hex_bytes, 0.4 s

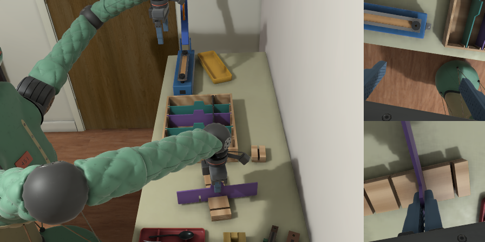R 41 909 809, 0 100 0, 8 0 -100, 4. L -128 657 1427, 0 100 0, -14 0 -99, 110. Camera 977, -5 61 79, 100 8 0

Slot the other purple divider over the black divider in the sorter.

8068057B1800800800FF6800801800800800800000
